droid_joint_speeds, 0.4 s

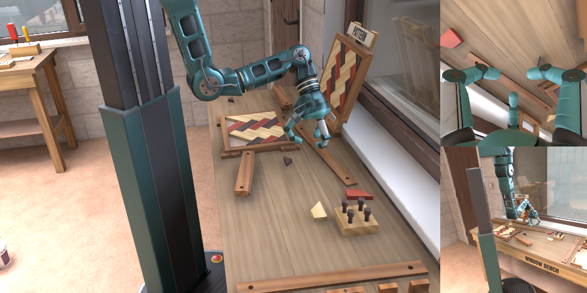R joints -53 3 98 -39 -93 -102, 330 222 902, 0 1 -100, -87 49 1, 51, tips 0 -34 138, 29 17 139, -29 17 138. Torso joints 824. Base. Camera 797 -717 1479, -57 66 -48, 78 61 -10

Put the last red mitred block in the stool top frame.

[0.65, 0.32, -0.59, 0.12, 0.60, -0.37, 0.66, 0.000, 0.000, 0.000, 0.000, 0.000, 0.000, 0.000, 0.000, 0.000, 0.000, 0.000, 0.000, 0.000]
